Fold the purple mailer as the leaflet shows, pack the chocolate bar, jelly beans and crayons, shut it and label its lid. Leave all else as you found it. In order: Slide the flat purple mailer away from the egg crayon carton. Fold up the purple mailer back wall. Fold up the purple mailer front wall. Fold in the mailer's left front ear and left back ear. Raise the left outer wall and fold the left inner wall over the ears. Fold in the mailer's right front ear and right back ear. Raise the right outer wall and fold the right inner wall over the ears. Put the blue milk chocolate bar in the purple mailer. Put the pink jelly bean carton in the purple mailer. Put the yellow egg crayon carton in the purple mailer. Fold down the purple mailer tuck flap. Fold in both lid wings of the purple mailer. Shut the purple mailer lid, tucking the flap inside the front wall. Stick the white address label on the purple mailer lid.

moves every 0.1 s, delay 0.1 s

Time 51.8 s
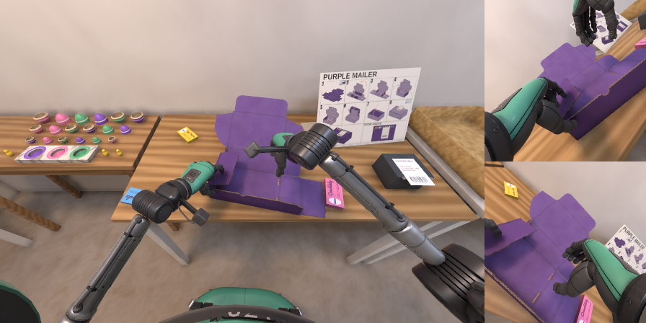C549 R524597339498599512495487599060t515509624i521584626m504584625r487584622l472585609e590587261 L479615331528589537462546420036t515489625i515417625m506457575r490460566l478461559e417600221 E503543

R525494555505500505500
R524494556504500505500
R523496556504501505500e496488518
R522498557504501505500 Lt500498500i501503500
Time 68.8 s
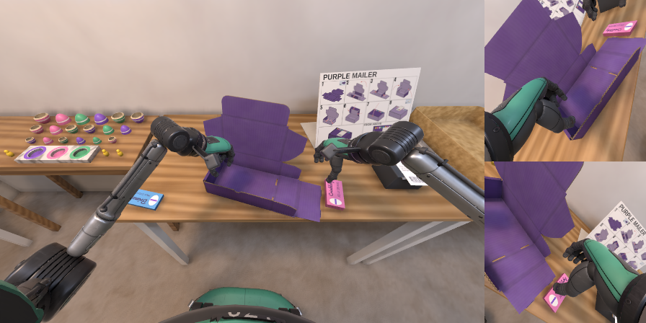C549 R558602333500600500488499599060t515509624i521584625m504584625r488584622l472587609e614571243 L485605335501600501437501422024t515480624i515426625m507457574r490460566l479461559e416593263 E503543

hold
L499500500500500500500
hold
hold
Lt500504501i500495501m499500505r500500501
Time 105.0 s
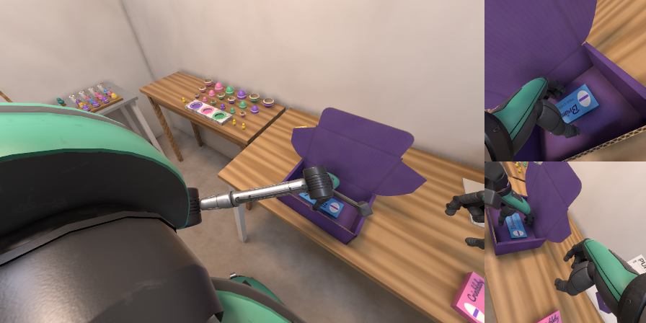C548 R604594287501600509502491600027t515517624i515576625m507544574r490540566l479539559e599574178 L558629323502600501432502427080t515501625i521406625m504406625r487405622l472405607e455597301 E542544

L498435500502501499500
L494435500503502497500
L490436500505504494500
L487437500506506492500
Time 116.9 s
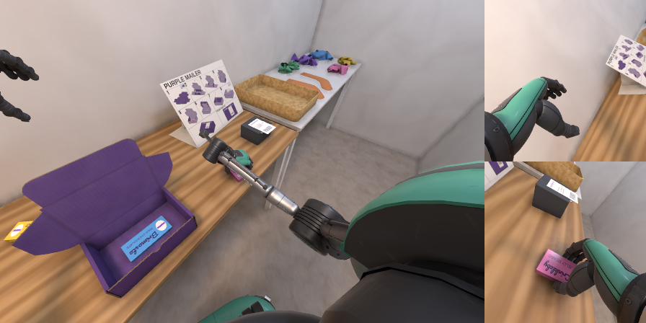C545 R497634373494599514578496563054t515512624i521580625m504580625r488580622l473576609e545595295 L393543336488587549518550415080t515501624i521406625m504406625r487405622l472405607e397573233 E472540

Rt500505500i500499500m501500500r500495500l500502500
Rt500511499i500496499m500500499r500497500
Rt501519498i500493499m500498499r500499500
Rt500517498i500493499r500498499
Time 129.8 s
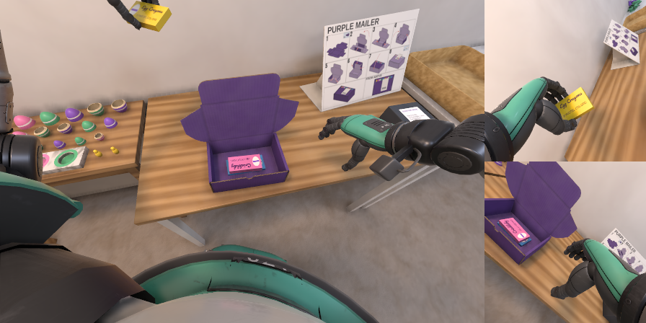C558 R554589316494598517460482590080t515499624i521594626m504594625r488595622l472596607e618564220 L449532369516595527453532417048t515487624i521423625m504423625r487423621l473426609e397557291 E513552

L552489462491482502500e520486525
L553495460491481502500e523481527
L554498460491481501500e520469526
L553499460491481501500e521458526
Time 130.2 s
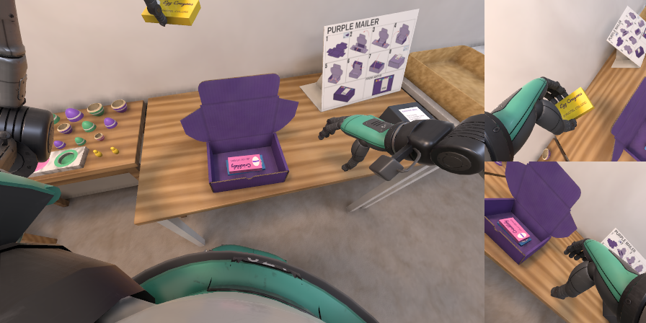C558 R554590316494598517460482590080t515499624i521594626m504594625r488595622l472596607e618564219 L470529352507598519476520405048t515487624i521423625m504423625r487423621l473426609e405548301 E513552

L550501462491482501500e524452524
L548503463491484502500e520441518
L542517468492485502500e516447511
L534535473494487501500e513462505
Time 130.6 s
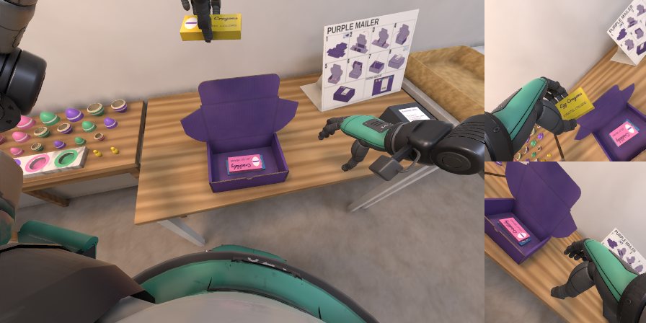C558 R554590316494598517460482590080t515499624i521594626m504594625r488595622l472596607e618564220 L489533336500600509500509400048t515487624i521423625m504423625r487423621l473426609e413527309 E513552

L525551481495491500500e506478501
L515560489497494499500e497485497
L508565493498497499500e495495497
L506566494498498500500e500511502
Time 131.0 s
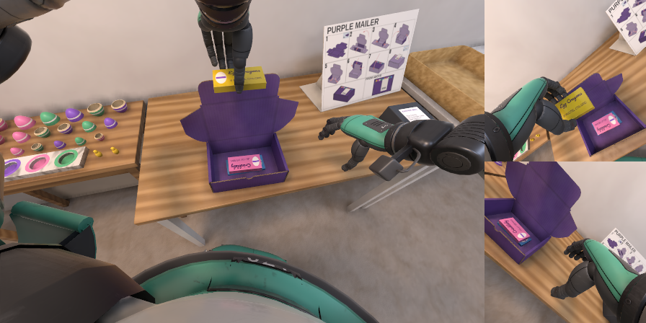C558 R554590316494598517460482590080t515499624i521594626m504594625r488595622l472596607e618564219 L496553331499600505510505401048t515487624i521423625m504423625r487423621l473426609e415521309 E513552

Re502497500 L506566495498498500500e505522505
L507566495499498500500e508527505
L506565497499498500500e508527504
L504566498e508529503
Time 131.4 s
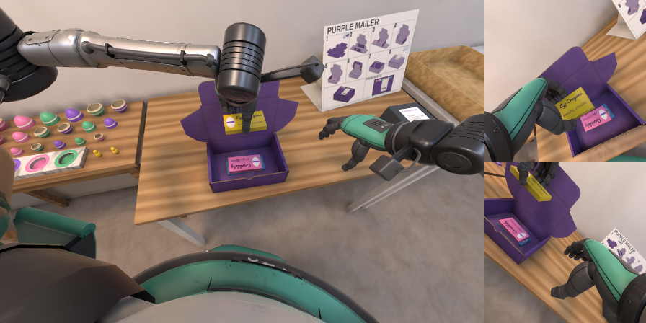C558 R554590316494598517460482590080t515499624i521594626m504594625r488595622l472596607e618564219 L499581328499600502512502401048t515487624i521423625m504423625r487423621l473426609e416528310 E513552

L501558501e505526501
R500499500 L500546504e503519500
L499529504
L500512501
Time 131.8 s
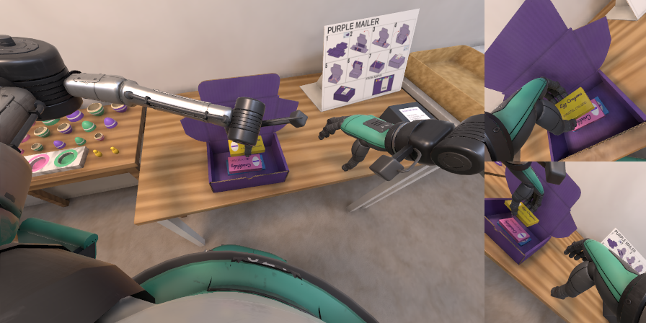C558 R554589315494598517460482590080t515499624i521594626m504594625r488595622l472596607e618563219 L500603329499600501513501401048t515487624i521423625m504423625r487423621l473426609e419537311 E513552

L500501500
hold
hold
hold
L500518501500499500500t499483498i499509499m501505499r501502500
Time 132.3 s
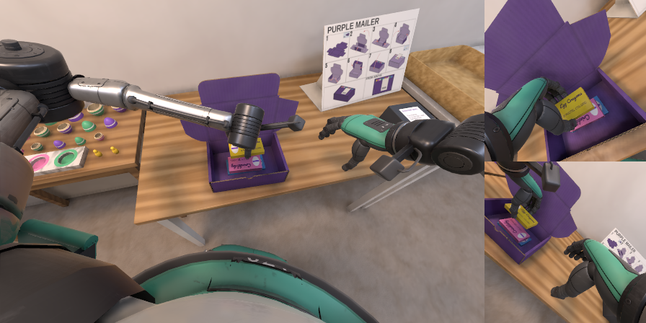C558 R554589315494598517460482590080t515499624i521594626m504594625r488595622l472596607e618563219 L500604329499600502513502401048t515487624i521423625m504423625r487423621l473426609e419539311 E513552

L500535501
L499537500
L500528500
L500521500e504507500
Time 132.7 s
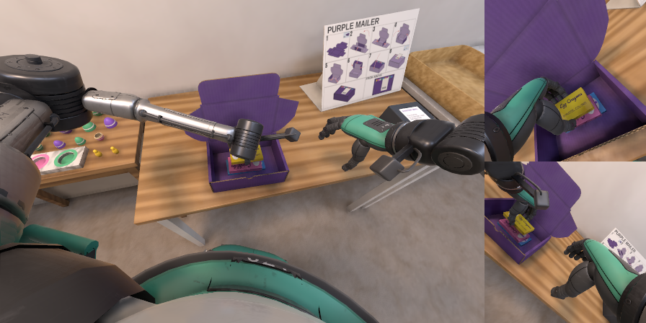C558 R554589315494598517460482590080t515499624i521594626m504594625r488595622l472596607e618563219 L499616329499600501514501401048t514487624i521423625m504423625r488423622l473426609e421545310 E513552

L500516500
L500509501
L500503500
hold
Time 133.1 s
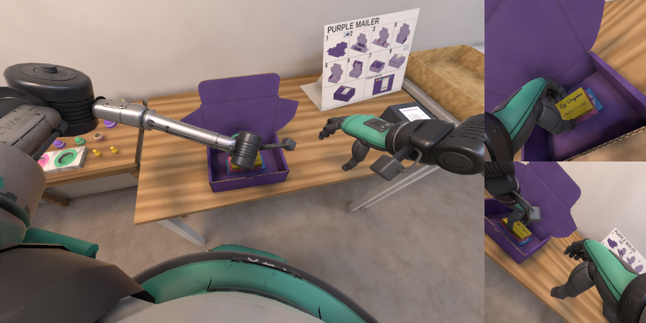C558 R554589315494598517460482590080t515499624i521594626m504594625r488595622l472596607e618563219 L500622330499600501514502401048t514487624i521423625m504423625r488423622l473426609e422547311 E513552

hold
Lt500488498i500506499m500504499r500502500
Lt500496500i500502500m500501500r500501500
Lt500501500i500499500m500499500r500499500l500499500
Lt500501500i500499500m500499500r500498500l500498500
Lt500501500i500498500m500498500r500498500l500497500
Lt500502500i500498500m500498500r500497500l500497500
Lt500505500i500494500m500494500r500494500l500493500
Lt500509500i500489500m500489500r500489500l501488500
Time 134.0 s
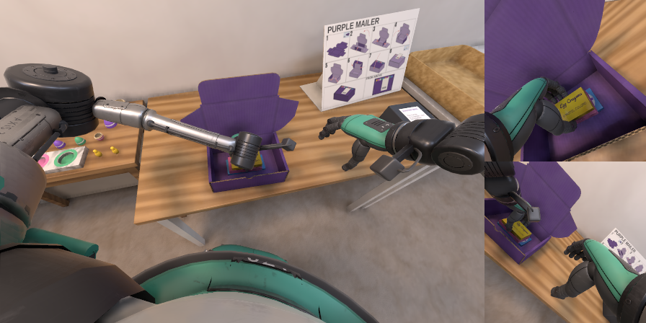C558 R554589315494598517460482590080t515499624i521594626m504594625r488595622l472596607e618563219 L499622329499600501514502401055t514490624i521420625m504420626r488420622l472423609e422547311 E513552

Lt501511500i500487500m500487500r500487500l501486498
Lt501507500
Ll499493497
hold
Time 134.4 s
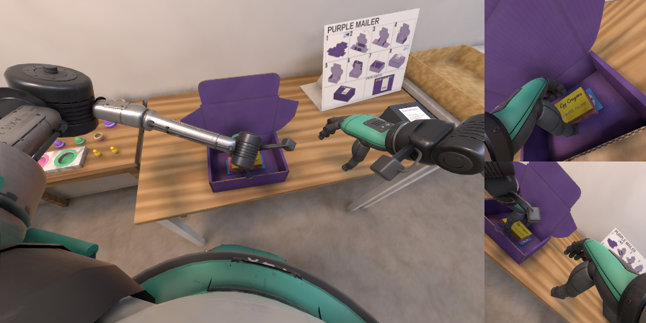C558 R554589315494598517460482590080t515499624i521594626m504594625r488595622l472596607e618563219 L499622329499600501514502401078t515500625i521407625m504407626r488406622l474411609e422547311 E513552

hold
hold
L500496500
L500474500
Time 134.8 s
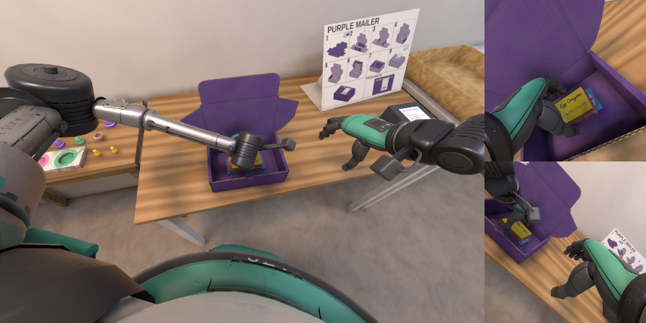C558 R554589315494598517460482590080t515499624i521594626m504594625r488595622l472596607e618563219 L500621329499600501514502401079t515501624i521406625m504406626r488406622l473408608e422547311 E513552

L500449499e493479501
L500436496e492471502
L499435491501500500500e494470502
L499437487501501500500e495473501
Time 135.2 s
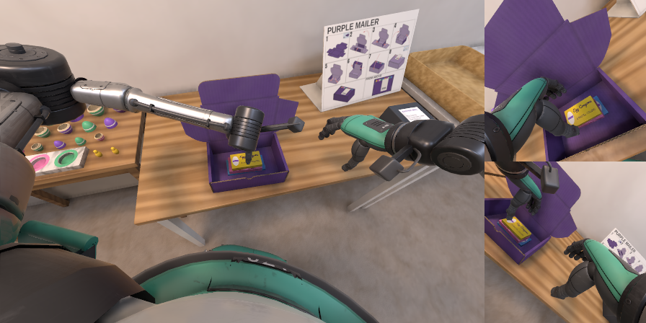C558 R554590315494598517460482590080t515499624i521594626m504594625r488595622l472596607e618563219 L500602329500600502514502401079t515501624i521406625m504406626r488406622l473408608e419540311 E513552

L499437485501502500500e497474500
L500436484501502500500e499473500
L499436483501502500500e501458497
Re500499499 L500436482501502500500e501442493
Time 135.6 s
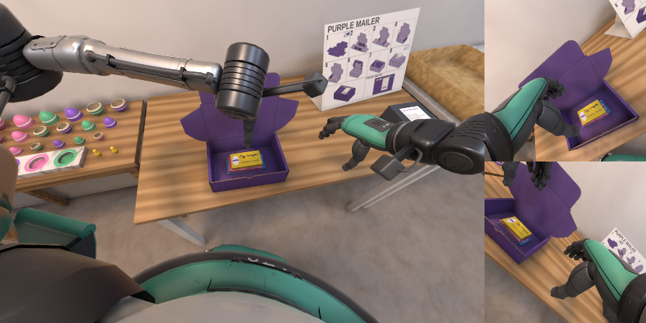C558 R554589315494598517460482590080t515499624i521594626m504594625r488595622l472596607e618563219 L499575322500600504512504401079t515501624i521406625m504406626r488406622l473408608e418528311 E513552

L499436483501502500500e499437486
L498437487502504500500e495445480
L497439497505507500500e488462480
L493454519510513499500e474489482
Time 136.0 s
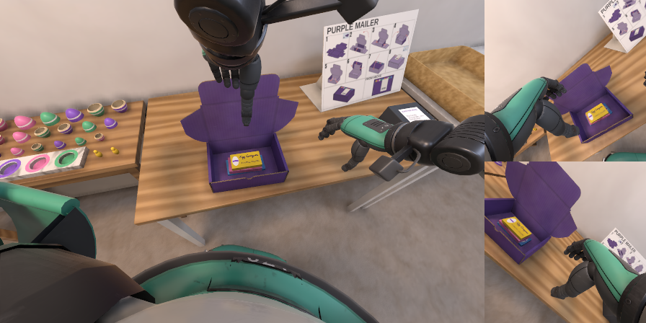C558 R554590315494598517460482590080t515499624i521594626m504594625r488595622l472596607e618563220 L498550317501600508507508401079t515501624i521406625m504406626r488406622l473408608e416505306 E513552

L489471541514518497500e460514483
L486488556517521497500e455529482
L485498561518522497500
L487501563517520497500
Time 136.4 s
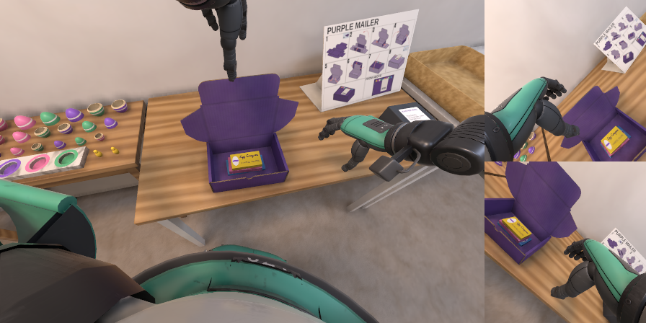C558 R554590315494598517460482590080t515499624i521594626m504594625r488595622l472596607e618563219 L495539335508596526482527405079t515501624i521406625m504406626r488406622l473408608e403507299 E513552

L488502564515518497500
L491502564512514498500
L492502565510510498500e499510500
L495502566507507498500e507504508
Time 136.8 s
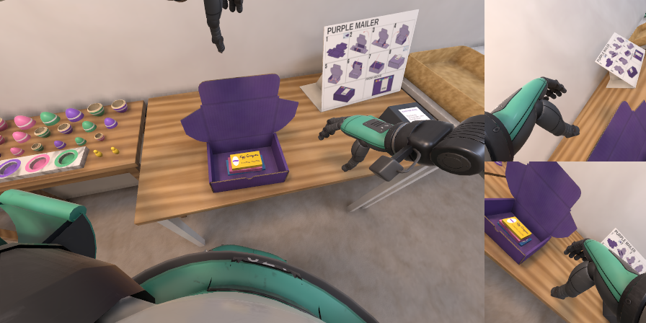C557 R554590316494598517460482590080t515499624i521594626m504594625r488595622l472596607e618563220 L492539361519590540462544419079t515501624i521406625m504406626r488406622l473408608e393518293 E513552

L496502562505505498500e513502513
L498502540503503499500
hold
hold
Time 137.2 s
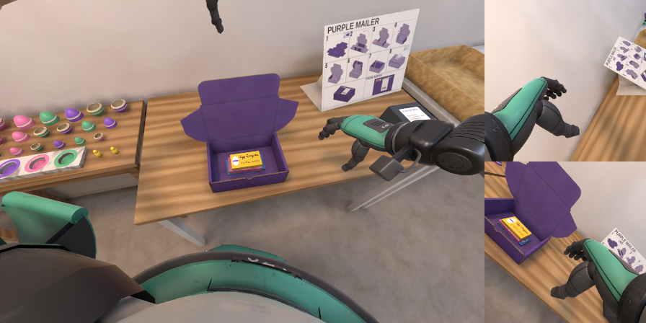C558 R554590315494598517460482590080t515499624i521594626m504594625r488595622l472596607e618563219 L490539381523587543458549424079t515501624i521406625m504406626r488406622l473408608e396519296 E513552

L500500499
B499499500
B492497506
B480495516
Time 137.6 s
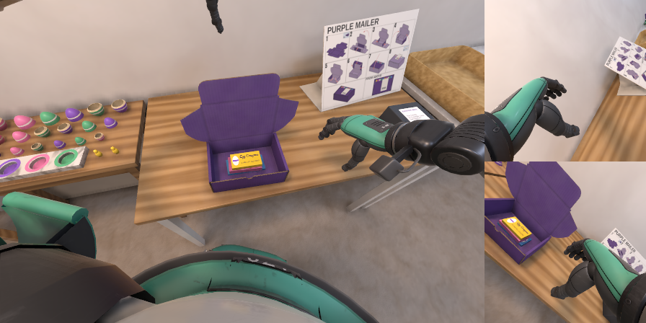C558 R554590315494598517460482590080t515499624i521594626m504594625r488595622l472596607e618563219 L490540381523587544458550424079t515501624i521406625m504406626r488406622l473408608e396519297 E513552

B465491528
B453488537
B444485543
B441484546
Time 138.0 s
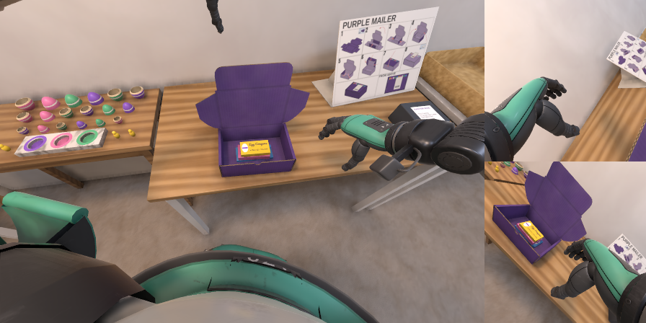C558 R554590315494598516460482590080t515499624i521594626m504594625r488595622l472596607e618563220 L490540381523587544458549424079t515501624i521406625m504406626r488406622l473408608e398519301 E513553

B442484545
B448486541
B457489534
B470492525
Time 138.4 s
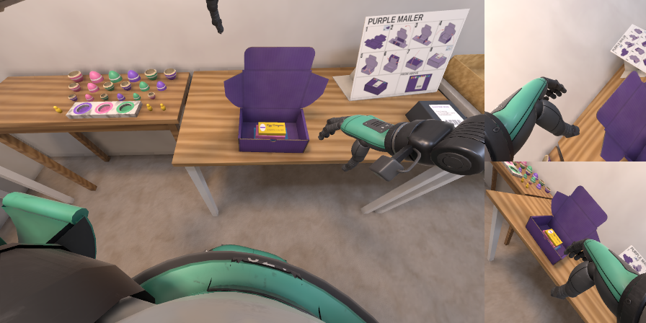C557 R554589316494598517460482590080t515499624i521594626m504594625r488595622l472596607e618563221 L490539382523587544458550424079t515501624i521406625m504406626r488406622l473408608e397519301 E513552

B485496513
hold
hold
hold
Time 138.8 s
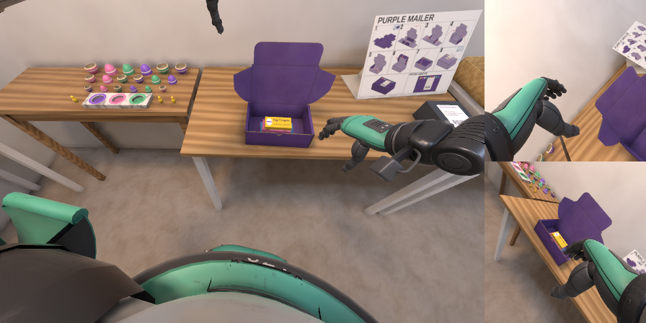C557 R554590316494598517460482590080t515499624i521594626m504594625r488595622l472596607e618563220 L490539382523587544458550424079t515501624i521406625m504406626r488406622l473408608e396519297 E513552

hold
hold
hold
hold
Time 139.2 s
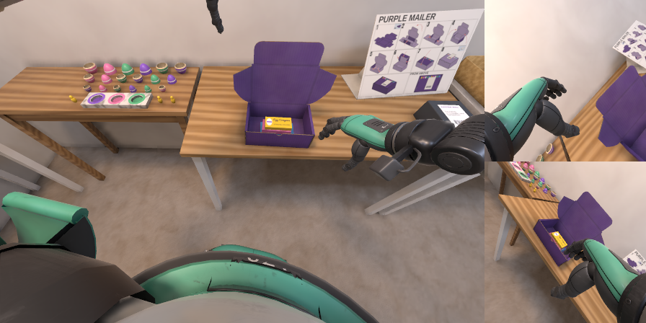C557 R554589316494598517460482590080t515499624i521594626m504594625r488595622l472596607e618563220 L490539382523587544458550424079t515501624i521406625m504406626r488406622l473408608e396519297 E513552

hold
hold
hold
E497496
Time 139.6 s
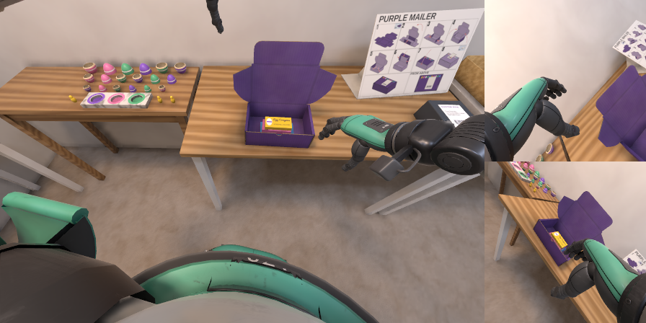C558 R554590315494598517460482590080t515499624i521594626m504594625r488595622l472596607e618563219 L490540381523587544458550424079t515501624i521406625m504406626r488406622l473408608e396519297 E513552

E484478
E465453
E451434
E452436
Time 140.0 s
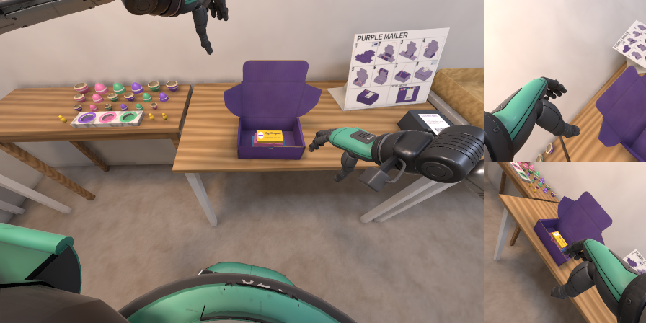C552 R548591318492598516453482586080t515499624i521594626m504594625r488595622l472596607e619565227 L479541379520587546464550421079t515501624i521406625m504406626r488406622l473408608e391521287 E508546

E467456
hold
hold
hold
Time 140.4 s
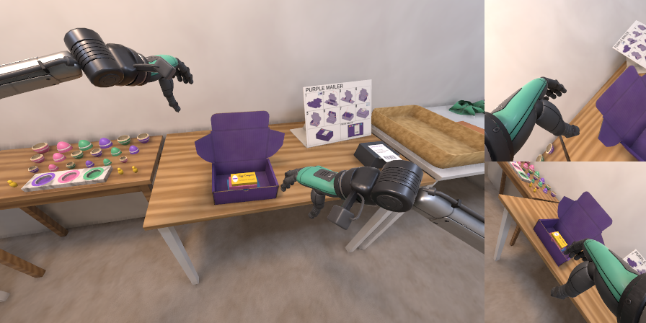C541 R535595321490598515442482579080t515499624i521594626m504594625r488595622l472596607e618569242 L458545372513587548476550417079t515501624i521406625m504406626r488406622l473408608e385525269 E500536

hold
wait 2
L500519484496498501500
L499538469492497502500
L498547462490496502500
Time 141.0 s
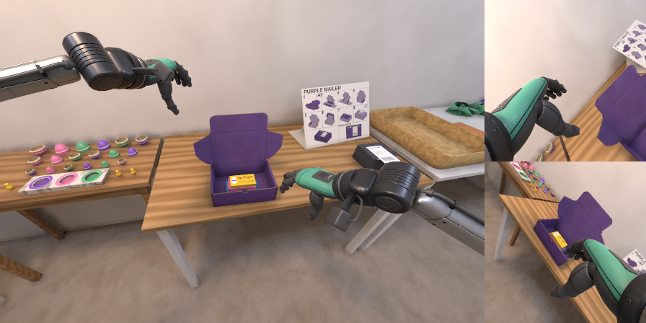C541 R535595322490598515441482579080t515499624i521594626m504594625r488595622l472596607e618569242 L458548370512588546476548415079t515501624i521406625m504406626r488406622l473408608e384526268 E500535

L498546462490496502500
L499547462490496502500
L500547462489496502500e495507491
L500546463489496502500e494506491
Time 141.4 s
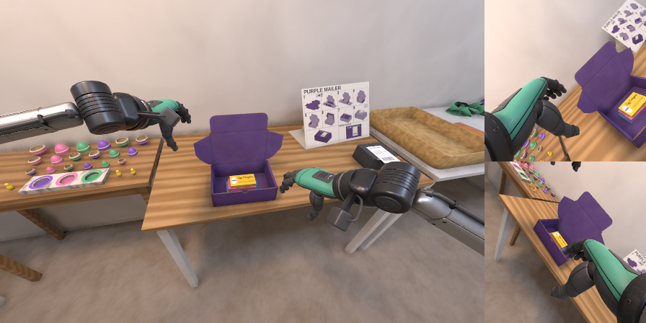C541 R535595322490598515441482579080t515499624i521594626m504594625r488595622l472596607e618569242 L457568354507594535480535409079t515501624i521406625m504406626r488406622l473408608e380531262 E500535

L499544464490496502500e495507492
L499543466491497502500
L499537470492497502500
L499523481494498502500
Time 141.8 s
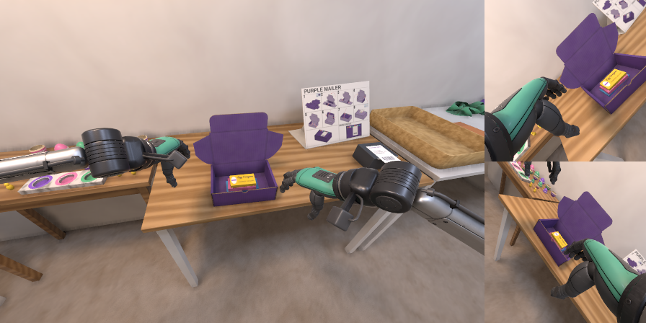C541 R535595322490598515441482579080t515499624i521594626m504594625r488595622l472596607e618569242 L456588336503598520485521403079t515501624i521406625m504406626r488406622l473408608e378535258 E500535

L500508493
hold
hold
hold
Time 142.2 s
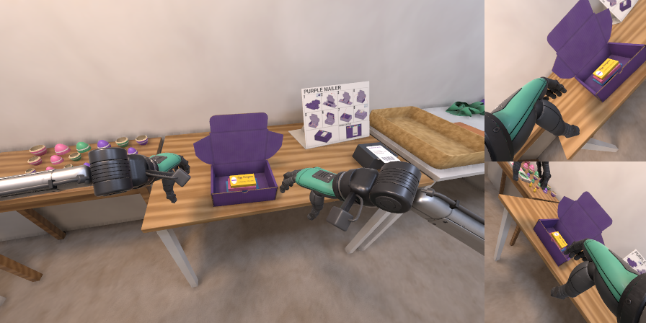C541 R535595321490598515441482579080t515499624i521594626m504594625r488595622l472596607e618569242 L456592333501599517486517402079t515501624i521406625m504406626r488406622l473408608e378535259 E500535

hold
hold
L499499500
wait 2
L500500500
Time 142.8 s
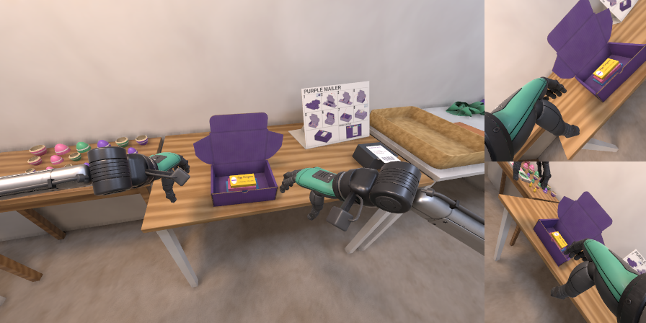C541 R535595321490598515441482579080t515499624i521594626m504594625r488595622l472596607e618569242 L456592333501599517486517402079t515501624i521406625m504406626r488406622l473408608e377535258 E500535

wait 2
Le499510498
Le498517496
Le499519496
L499500500e499517496
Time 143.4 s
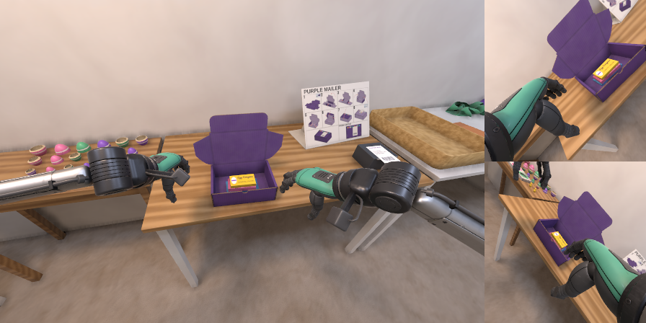C541 R535595322490598515441482579080t515499624i521594626m504594625r488595622l472596607e618569242 L456592333502599517486517402079t515501624i521406625m504406626r488406622l473408608e377539258 E500535

Le500518496
Le500518496
Le501519496
L500501499e502521496
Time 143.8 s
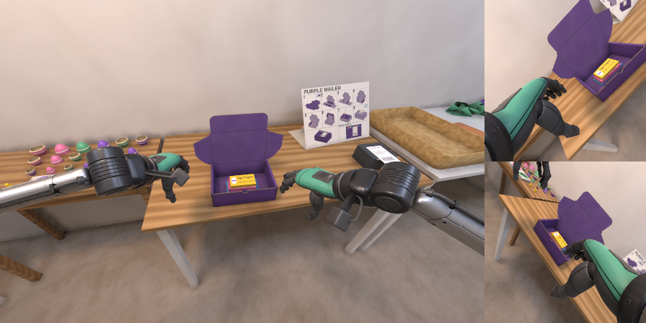C541 R535595322490598515441482579080t515499624i521594626m504594625r488595622l472596607e618569242 L456592333502599517486517402079t515501624i521406625m504406626r488406622l473408608e378548256 E500535

Le503521496
Le504522496
Le506524496
Le507526495
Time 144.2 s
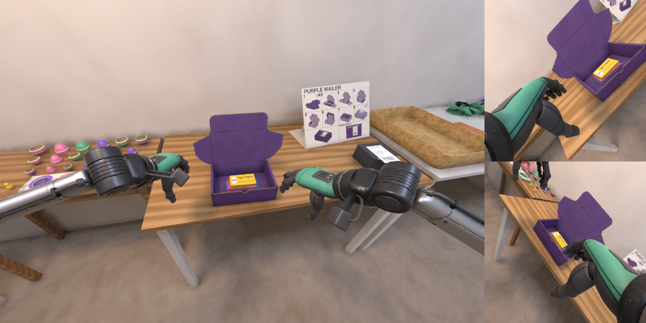C541 R535595321490598515441482579080t515499624i521594626m504594625r488595622l472596607e618569242 L456592333502599517486517402079t515501624i521406625m504406626r488406622l473408608e379555255 E500535

Le509528495
Le512530494
Le515533494
L500500500e518535493
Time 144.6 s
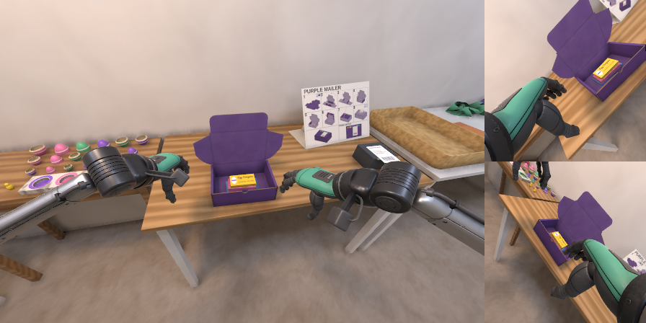C541 R535595322490598515441482579080t515499624i521594626m504594625r488595622l472596607e618569242 L456592333502599517486517402079t515501624i521406625m504406626r488406622l473408608e384570252 E500535

Le522537493
L500500500e527537492
L500501499e523529494
Le512514497
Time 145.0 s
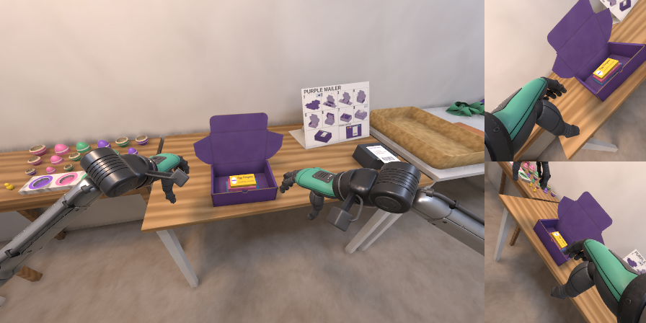C541 R535595322490598515441482579080t515499624i521594626m504594625r488595622l472596607e618569242 L456592333502599517486517402079t515501624i521406625m504406626r488406622l473408608e391581249 E500535

hold
hold
hold
R497508523499487498500t500501500i500499500m500498500l500493502 L511484516500498500500t500499500i500501500m500501500r500501500l500503501
R494516546497473495500t500505500i500496500m500495500r500496500l500488503 L523468532500497500500t500493500i500507500m500507500r500507500l500509501
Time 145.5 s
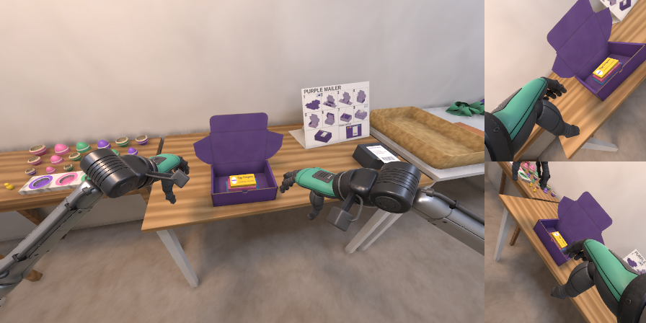C541 R535595322490598515441482579080t515499624i521594626m504594625r488595622l472596607e618569242 L456592333502599517486517402079t515501624i521406625m504406626r488406622l473408608e394585248 E500535

R492519559497466494500l500489502 L530460542500496500500t500488500i500512500m500512500r500512500l500512501
R492520559497465495500t500504500i500496500m500495500l500493501 L530462542500496500500t500489500i500512500m500512500r500512500l499509500
R491518555497466495500t500504500i500496500m500495500r500496500l500495500 L529462538500496500500t500489500i500512500m500512500r500512500l499503499
R490515550498468495500t500504500i500496500m500495500r500496500l500495500 L527462535501496500500t500490500i500510500m500507500r500506500l500503500
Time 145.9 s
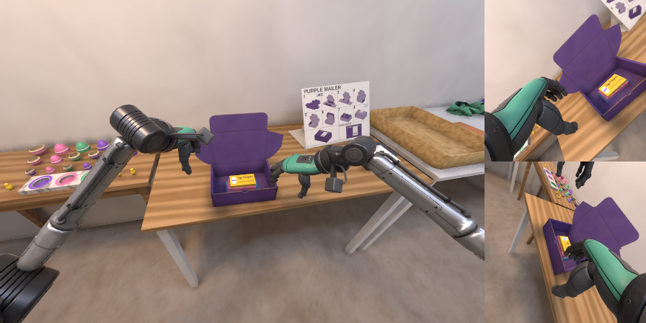C541 R531604344494600506410492542070t515504624i521589626m504588625r488591622l472583609e600575268 L468576349501599517492517402056t515490625i521418625m504418626r488418622l472421610e412580275 E500535

R491513544499472496500t500504500i500496500m500495500r500496500 L524465532501496500500t500491500i500505500m500506500r500505500l500503500
R493513539499476497500t500504500i500496500m500495500r500496500l500495500 L522469530501497500500t500497500i500503500m500504500r500504500
R495512533499480497500t500504500i500496500m500495500r500496500l500495500 L521472530501497500500t500501500m500501500
R497507520500487497500t500504500i500496500m500495500r500496500l500495500 L525471534501496500500t500496499i500504499m500502499
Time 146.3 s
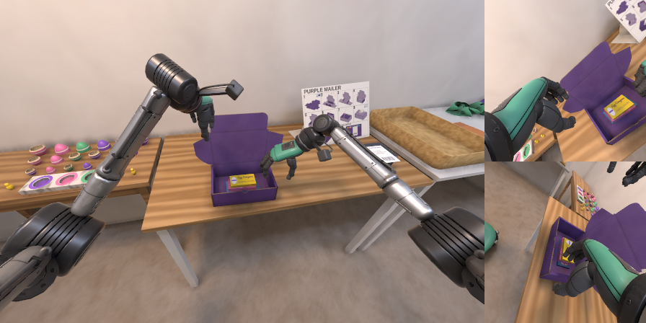C541 R528610360498600501400498508061t515508624i521585626m504583625r488587622l472578609e584571284 L477564362499599517497517401040t515481625i521425626m504425626r488424622l472423609e423572287 E500535

Rt500504500i500495500m500495500r500495500l500495500 L530472539501496499500t500498500i500501500m500501500e529457525
Rt500504500i500495500m500495500r500495500l500495500 L534484543501495499500t500496500i500502500m500502500e525452521
Rt500504500i500495500m500495500r500495500l500495500 L533499545501495500500t500501500i500499500m500500501e530461514
R501500500t500505500i500495500m500495500r500495500l500495500 L528511539501496500500t500501500i500499500m500499500e533477507
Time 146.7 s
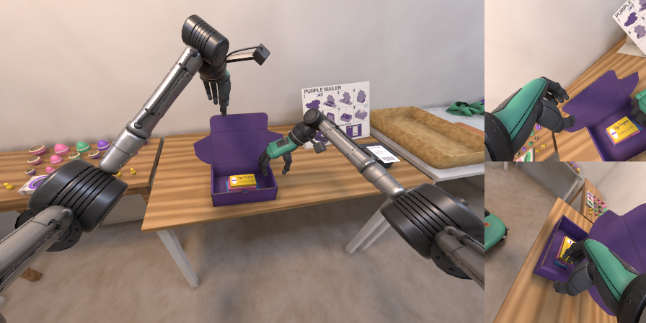C541 R527611365500600501400500496050t515513624i521579626m504577625r488581622l472571609e576566290 L489554378498599517503517401036t515479624i521428625m504427625r488426622l472424609e435555297 E500535

Rt500505500i500495500m500495500r500495500l500495500 L521516530501497499500m500499500
Rt500505500i500494500m500495500r500495500l500495500 L511511517502498499500
Rt500505500i500494500m500495500r499494500l500495500 L503505506
Rt500505500i500494500m500495500r499494500l500495500
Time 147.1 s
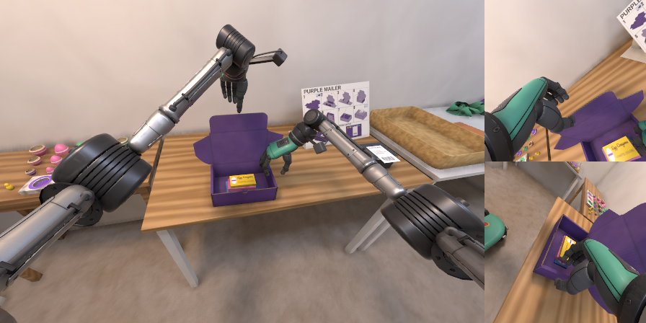C541 R527612365500600501400500497038t515518625i521573626m504570625r488575622l472565609e576566290 L497558390497598517507517402038t515480624i521427625m504426626r488426622l472424609e447548299 E500535

Rt499505500i500494500m500495500r500494500l500495500
Rt499505500i500494500m500495500r500494500l500495500
Rt500505500i500494500m500495500r500494500l500494500
R499500500t500506500i500494500m500494500r500494500l500494500
